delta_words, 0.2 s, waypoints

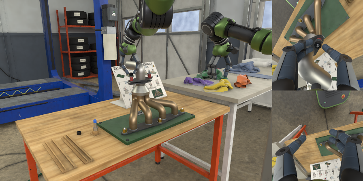R 384 171 921, 0 100 0, -88 0 -47, 62, tips 0 -40 145, 12 39 146, -12 39 147. L -30 169 1055, 12 99 -2, -97 13 21, 24, tips 0 21 146, 12 -20 147, -12 -20 146. Base. Camera 453, 0 25 97, 100 1 0

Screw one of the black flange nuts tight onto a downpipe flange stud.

R right 0 open 1t500500500i500500500 L left 2 up 1 near 1 ccw 39 tipright 4 open 1t500501500i500500500m500500500 B500500500
